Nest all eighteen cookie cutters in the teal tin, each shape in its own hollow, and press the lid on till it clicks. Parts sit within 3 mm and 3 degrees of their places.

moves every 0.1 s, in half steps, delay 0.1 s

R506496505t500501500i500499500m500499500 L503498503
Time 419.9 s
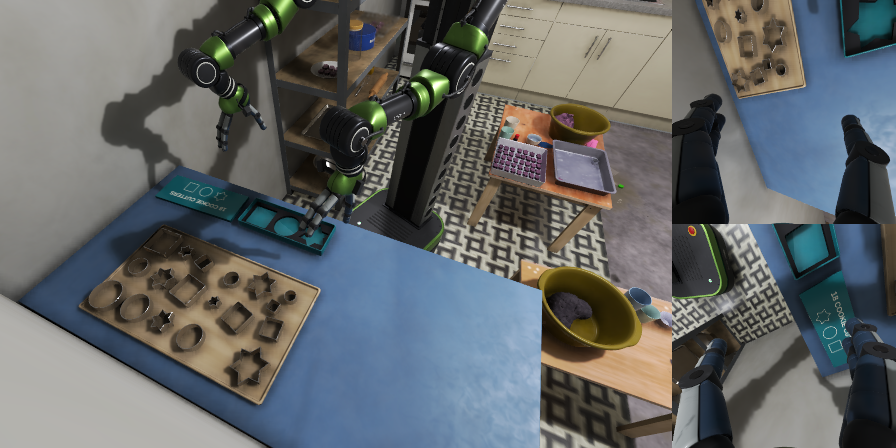C550 R430640457500600500429500429126t500425646i512574647m488574647e475553502 L498640369466588466562548562126t500575645i512426647m488426647e568581439

R505496504500504503500t500509500i500491500m500491500 L507504504499500502500
R500496500499510507500t500512500i500488500m500488500 L514512505496498505500
R494496495498520514500t500511500i500489500m500489500 L528524511493498508500
R488496489497528521500t500510499i500490499m500490499 L541532514489496512500
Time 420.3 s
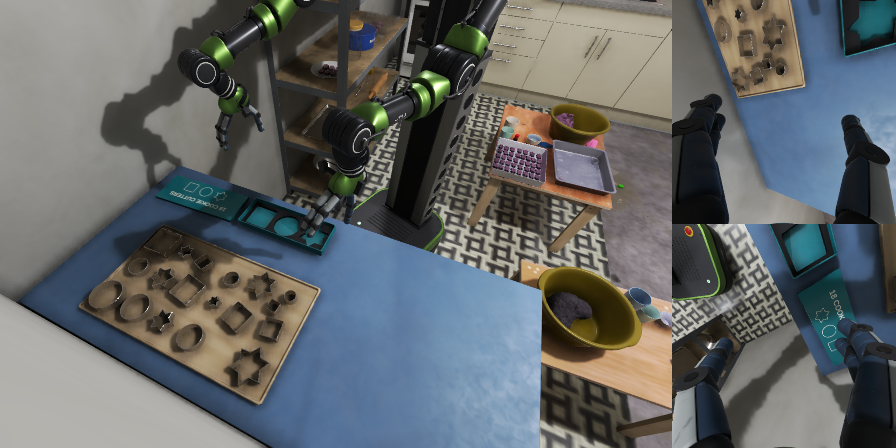C550 R430640456498600500427499431111t500435646i512563647m488563647e475553502 L500641370465587465561549562126t500575645i512426647m488426647e569582440

R483496485496536526500t500511500i500489500m500489500 L552536522485496514500
R480496483495540524500t500511500i500489500m500489500 L558536525484496515500
R480496483495542524500t500512500i500488500m500488500 L563532528484496515500
R480494483494544522500t500511500i500489500m500489500 L563526531484496515500
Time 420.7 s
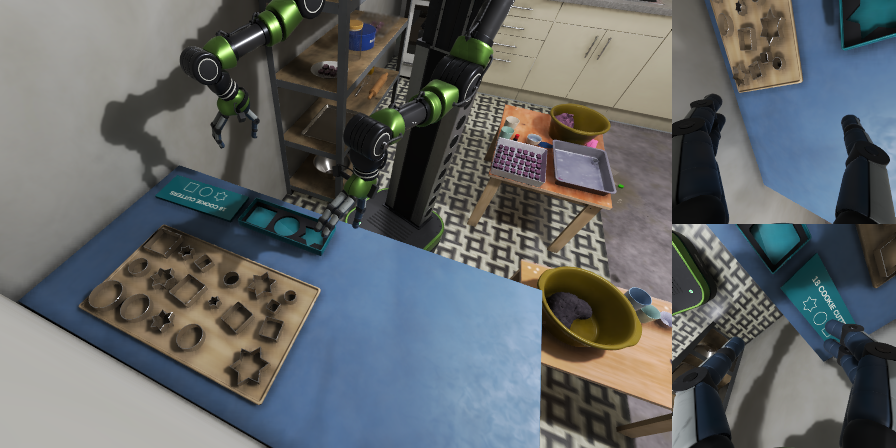C550 R426640453483599500415485450083t500449646i512549647m488549647e479560505 L509648373459581457555559558126t500575645i512426647m488426647e581593451

R485492484494544522500t500511500i500489500m500489500 L563520534484496515500
R488490484493544520500t500511500i500488500m500488500 L563512537484496515500
R492490488493544517500t500512500i500488500m500488500 L565506538485496514500
R494488489491544516500t500512500i500489500m500489500 L565498538485496514500
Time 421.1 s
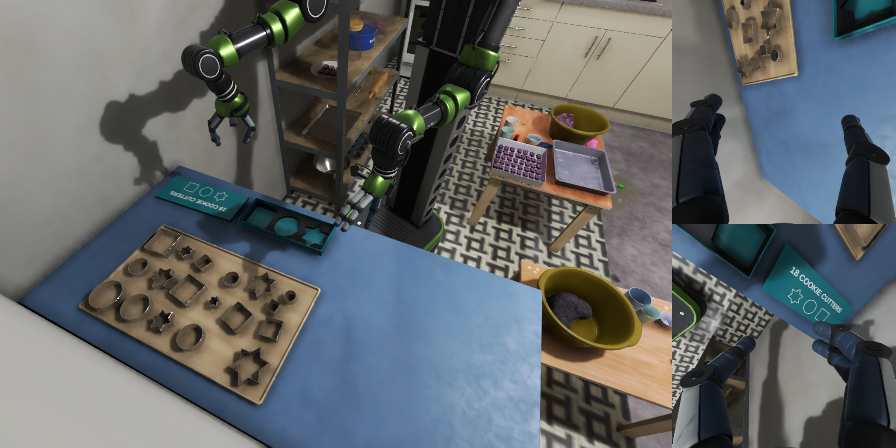C550 R423639450473596502408475470059t500461646i512537647m488537647e480563505 L517650378455574450550568555126t500575645i512426647m488426647e591599459

R498488490491546513500t500507499i500495499m500495499 L564492540485496514500
R499486489491546513500t500503500i500497500m500497500 L562488541485496514500
R504486490491546511500t500506498i500495499m500495499 L559484541487496512500
R508484491491546511500t500514496i500489498m500489498 L558480543487496512500
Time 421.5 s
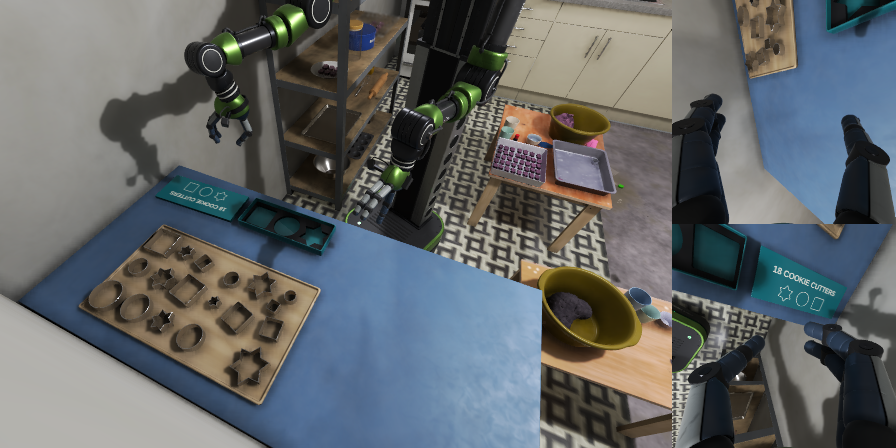C550 R422638448467594505406467496043t500470645i512530646m488530646e483567507 L527649385451566443543575550126t500575645i512426647m488426647e602604472

R512484492491548508500t500504499i500497499m500497499 L557474542487496512500
R515484495489548506500t500496502i500502501m500502501 L557472542487496512500
R518482495487548502500 L554468539488496511500
R521482494486546501500 L552466541488496511500
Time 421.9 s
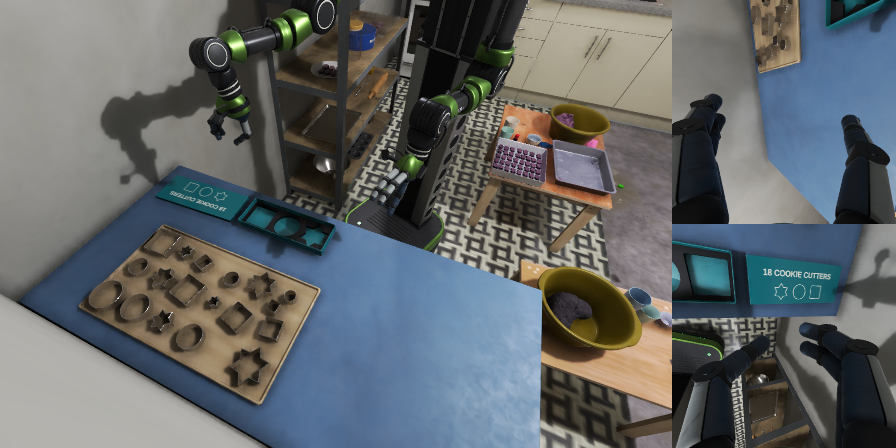C550 R423635447465593509410463523035t500474645i512526646m488526646e486571509 L536645391448558438537581545126t500575645i512426647m488426647e613605484

R524482494487546499500t500498500 L549462541488498511500
R528482495486546498500 L548462539489498509500
R531480495487546497500 L546458538489498509500
R535480493487546494500 L546456538488496508500
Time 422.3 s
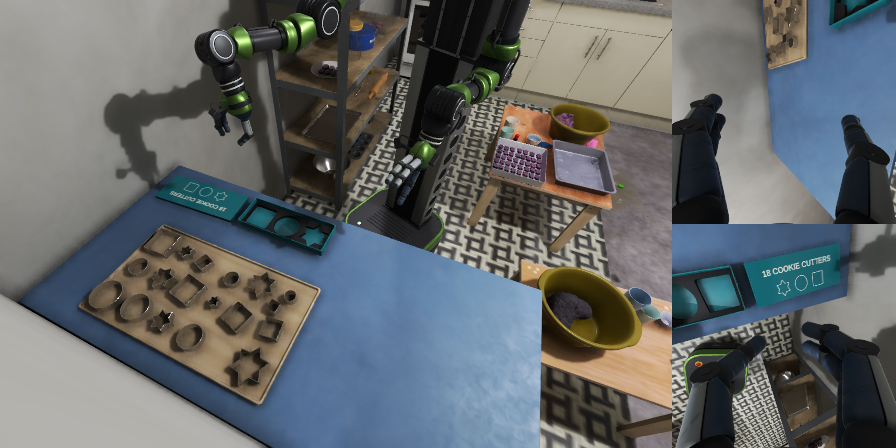C550 R427633446468594511419467549039t500471645i512528647m488528647e489576512 L544639398446551433532586540126t500575645i512426647m488426647e621604494

R538478493487546491500 L545454537488496508500
R541478493485546490500 L544454538489496509500
R545476494484544488500 L541452536489498509500
R548476494483544485500 L541450536489498509500
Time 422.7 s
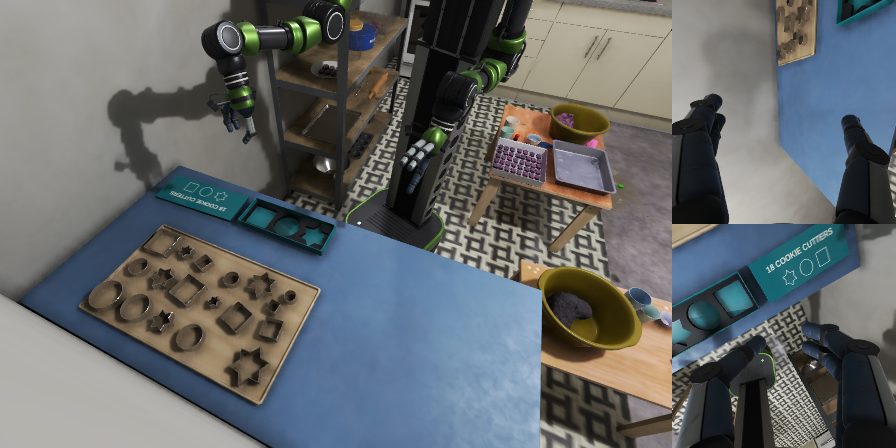C550 R434629444477597511436476573040t500471645i512528647m488528647e493581515 L552630404445544429527590535126t500575645i512426647m488426647e630601506

R552474492483542483500 L539448534489498509500
R553472491483542483500 L538448536489498509500
R556472491483542480500 L536446534491498508500
R557468489483540480500 L535446533491498508500
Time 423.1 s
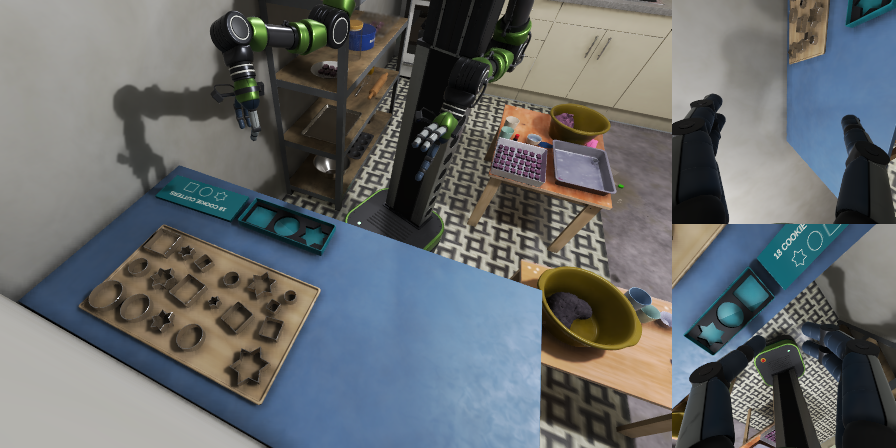C550 R442625443487599507451487586040t500471645i512528647m488528647e496584518 L557623409444537426522593530126t500575645i512426647m488426647e634598513

R552472492486534480500 L530452526492498506500
R539478495489524485500 L523464520493498505500
R524486497492516491500 L515478513
R511492499
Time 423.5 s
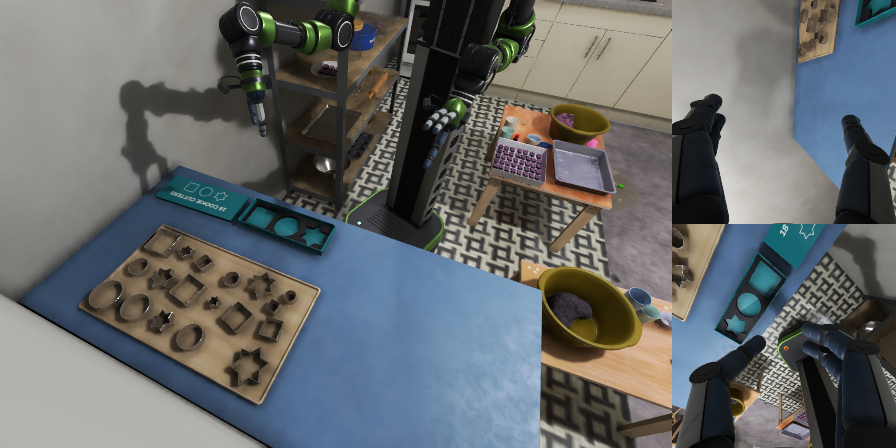C550 R450621442498600501467499594040t500471645i512528647m488528647e499588521 L561616413444533424519594526126t500575645i512426647m488426647e639594520

hold
hold
hold
hold
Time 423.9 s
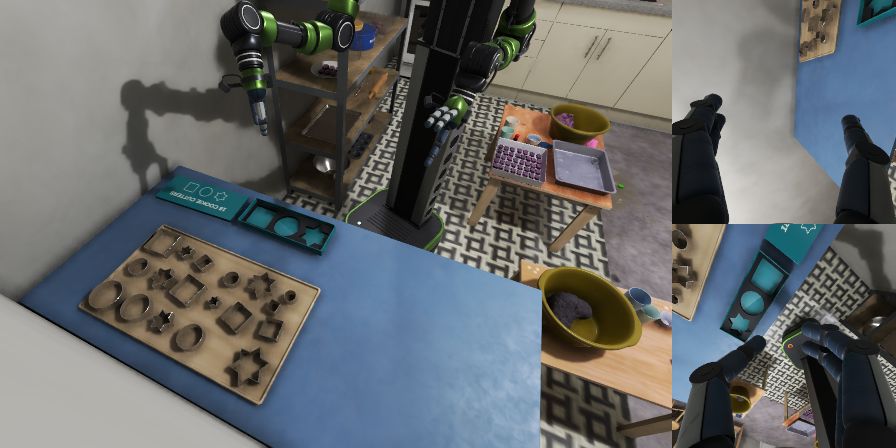C550 R451620441500600500469500595040t500471645i512528647m488528647e500588521 L562615414444532424519595526126t500575645i512426647m488426647e639593521

hold
R503498505 L502496504
hold
hold
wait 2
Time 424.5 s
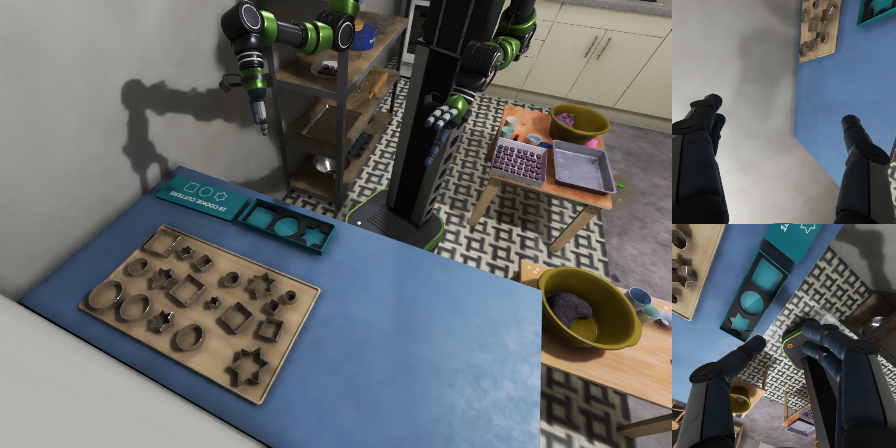C550 R451620442499600500469500595040t500471645i512528647m488528647e500589522 L562615414444532424519595526126t500575645i512426647m488426647e640593521

B503499504
L503500503 B511495516
B522491531
B532487546
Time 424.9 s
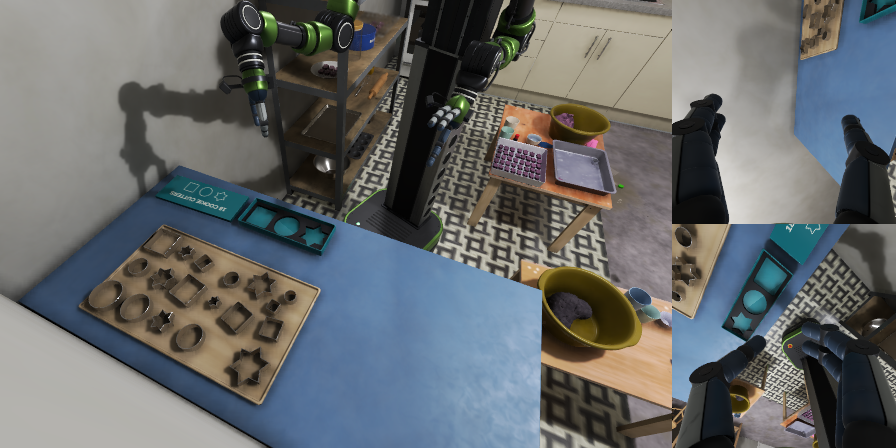C550 R452620437499600499466500594040t500471645i512528647m488528647e498589519 L564614413446532422518595526126t500575645i512426647m488426647e638593522

B541485558
R491506495501500498500 L491502495 B548482567
B552481572
B552481573
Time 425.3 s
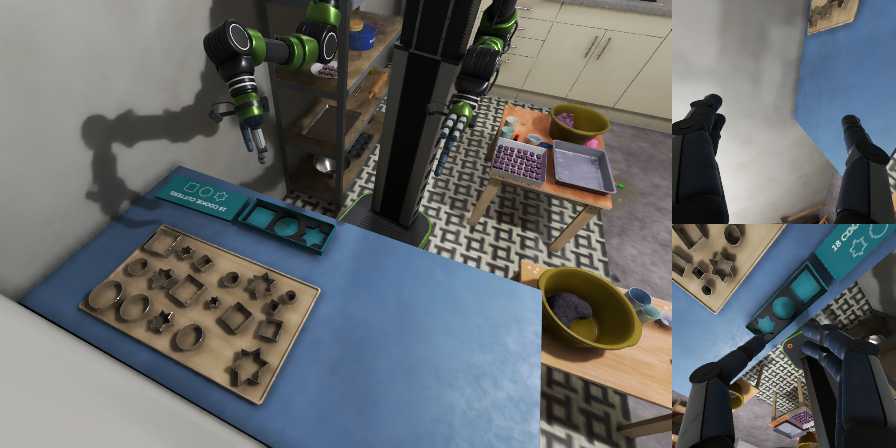C550 R454621401500600500448500585040t500471645i512528647m488528647e483588490 L568615400463532413513595530126t500575645i512426647m488426647e620593522

B550482570
B545484564
B538486555
B529489543
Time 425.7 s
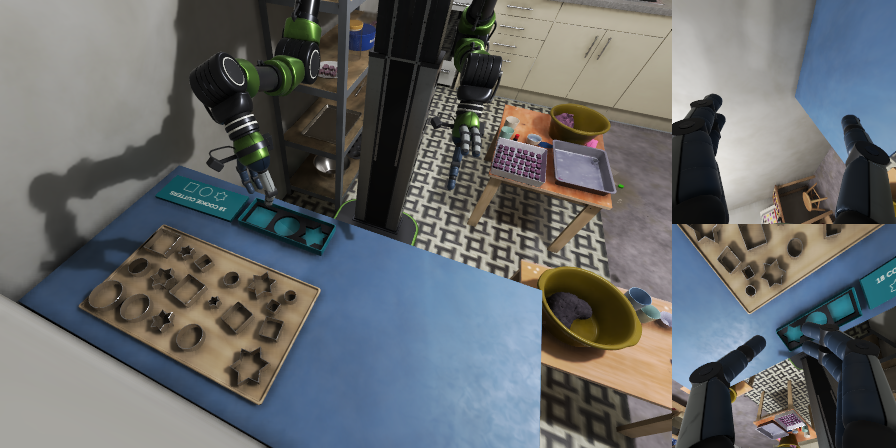C550 R462621371500600500434500575040t500471645i512528647m488528647e477588467 L575615390478532408508595532126t500575645i512426647m488426647e607593520

B519492528
B508496513
B501492509
B499482518
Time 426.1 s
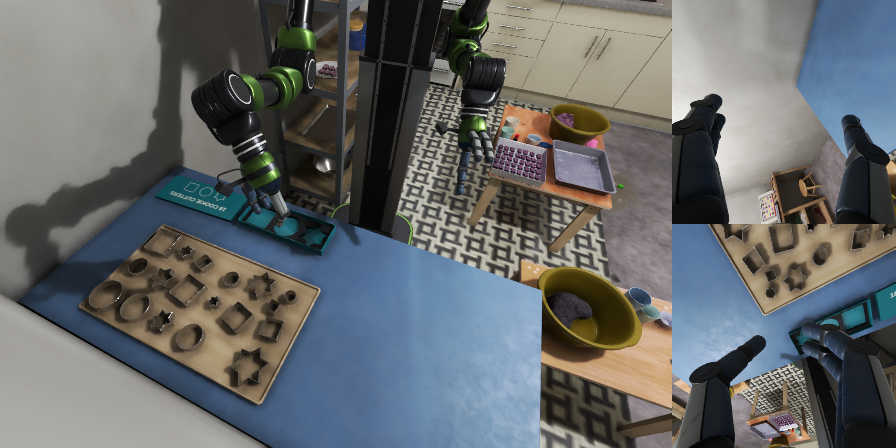C550 R468621360500600500429500570040t500471645i512528647m488528647e475589454 L579615386485532407505595532126t500575645i512426647m488426647e599593519

B500468532
L489498501498500499500 B501456543
B502446552
B503441557
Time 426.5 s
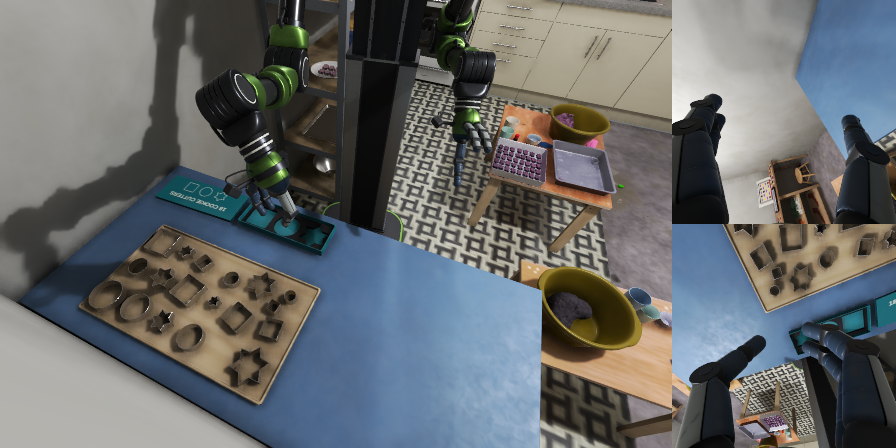C550 R471620358499600500422500563040t500471645i512528647m488528647e468588452 L579615395494532405501595532126t500575645i512426647m488426647e588593526

B503440559
B503444557
B502450552
B501459542
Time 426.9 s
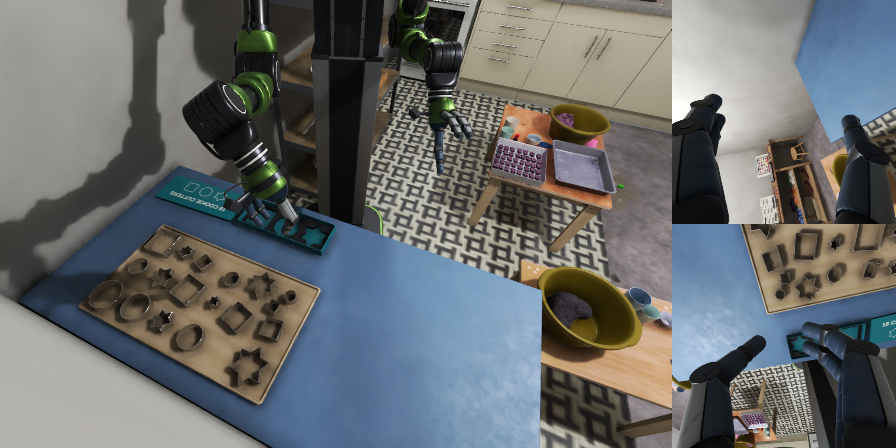C550 R471620352500600500412500547040t500471645i512528647m488528647e453588443 L571614409512532406496595531126t500575645i512426647m488426647e554593540

B500470530
B500484517
hold
hold
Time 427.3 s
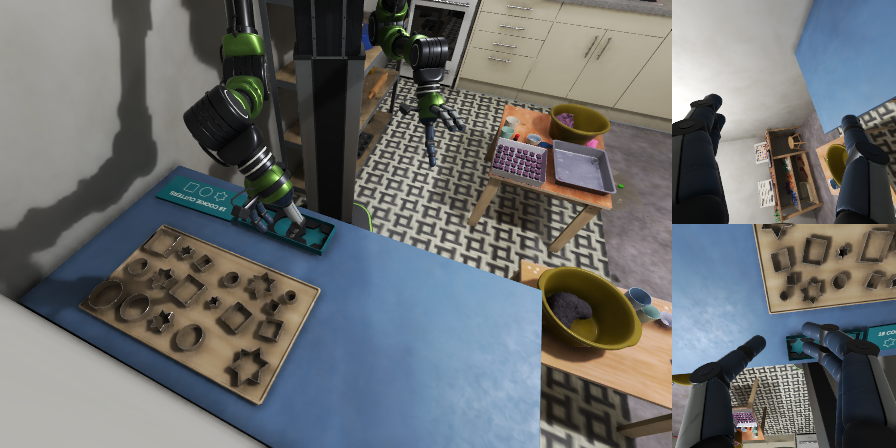C550 R473621350500600500409500542040t500471645i512528647m488528647e449588440 L569614413518532407494595531126t500575645i512426647m488426647e543593543

hold
hold
hold
hold
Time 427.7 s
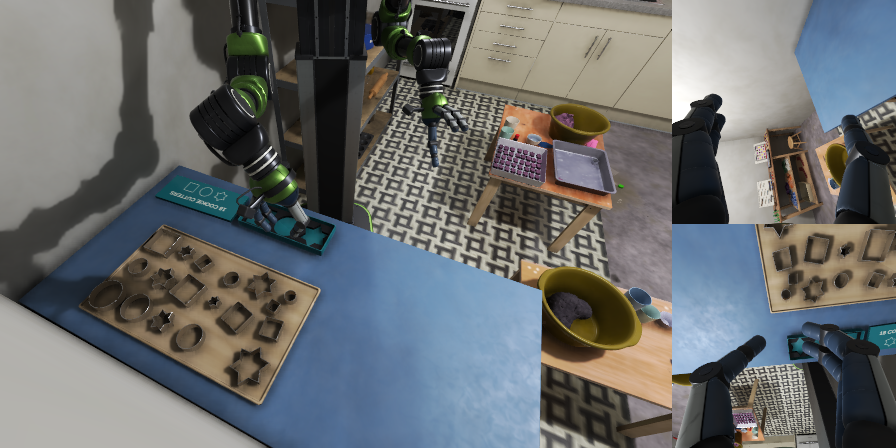C550 R475620350500600500409500542040t500471645i512528647m488528647e449588440 L571615413518532407494595531126t500575645i512426647m488426647e544593543

hold
hold
hold
hold
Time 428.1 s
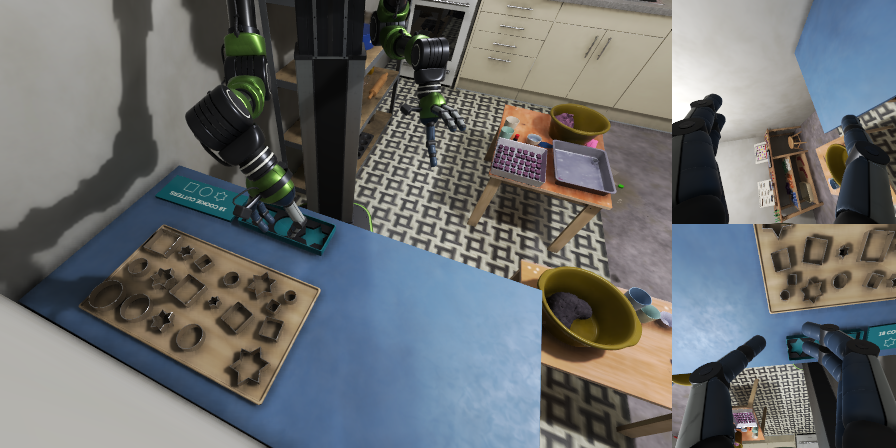C550 R474621350500600500409500542040t500471645i512528647m488528647e449588440 L569615413518532407494595531126t500575645i512426647m488426647e544593543

R500500503 L502502501
R500508503e500510500 L500508503e501510498
R497520503e500522500 L497520503e501524498
R499536502e501536498 L497534503e501538498
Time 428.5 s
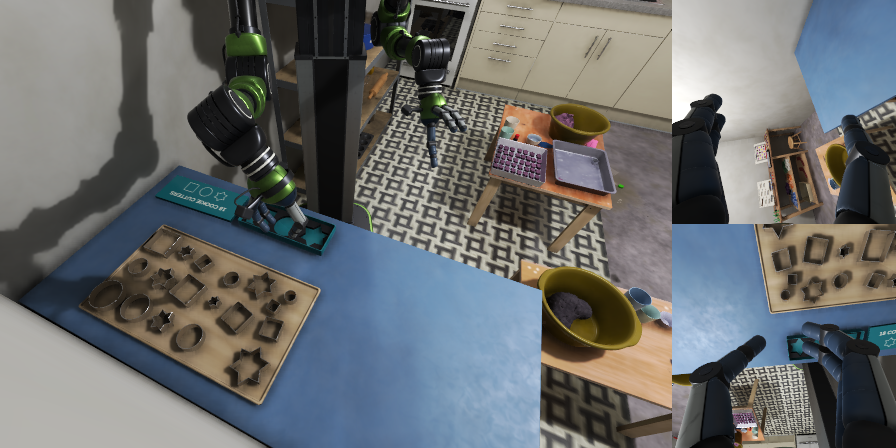C550 R474621350500600500409500542040t500471645i512528647m488528647e449589440 L570615413518532407494595531126t500575645i512426647m488426647e544593543

R499548502e500546500 L499548502e501548498
R502558501e500552500 L502560501e500552500
R500564503e499556502 L502564501e500554500
R500560503e500556500 L500562503e500554500
